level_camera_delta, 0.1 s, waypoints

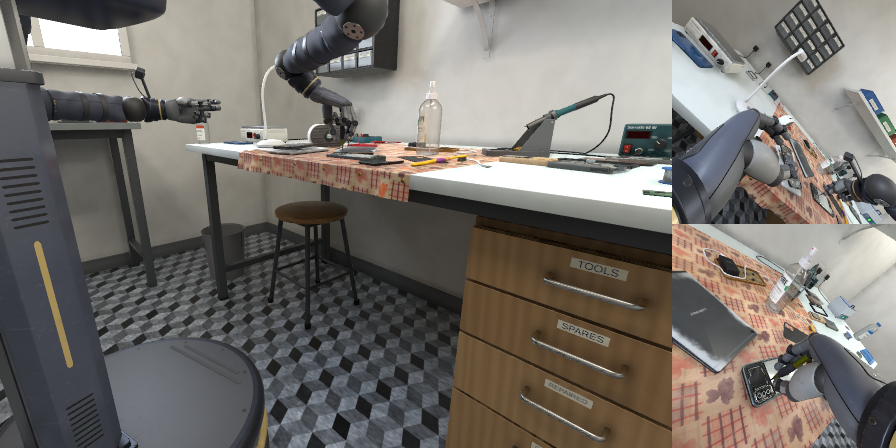R 15 40 961, 15 99 2, 99 -15 -1, 10, tips 15 34 125, 24 59 126, 6 60 126, -10 40 66, -21 39 60. L -383 -48 1110, 97 0 -24, -24 0 -97, 35, tips 15 -22 124, 24 -72 125, 6 -72 125, -10 -40 66, -22 -39 59. Base. Camera 856, 0 29 96, 100 0 0

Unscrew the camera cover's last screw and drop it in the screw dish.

R500505499499499500490t500505500i499493500m500494500r500500500l500500500 L501500500500500500499t500499500i500500500m500500500r500500500l500500499 B500500501
